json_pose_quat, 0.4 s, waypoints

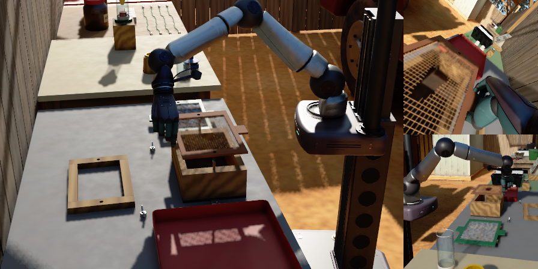R 550 316 126, 0 3 -100, -19 98 3, 13, tips 15 27 122, 16 65 124, 6 46 78, -10 40 59, -21 39 53. Base. Camera 399 1802 870, 4 -90 -44, -100 -4 0
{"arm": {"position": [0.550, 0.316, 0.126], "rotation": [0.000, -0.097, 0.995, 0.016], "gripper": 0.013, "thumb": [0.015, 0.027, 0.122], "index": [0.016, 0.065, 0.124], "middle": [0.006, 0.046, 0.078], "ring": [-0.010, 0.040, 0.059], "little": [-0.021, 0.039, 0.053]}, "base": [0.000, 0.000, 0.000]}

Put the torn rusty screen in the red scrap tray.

{"arm": {"position": [0.550, 0.316, 0.142], "rotation": [-0.002, -0.097, 0.995, 0.015], "gripper": 0.000, "thumb": [0.018, 0.059, 0.111], "index": [0.021, 0.033, 0.110], "middle": [0.006, 0.049, 0.086], "little": [-0.021, 0.039, 0.054]}}
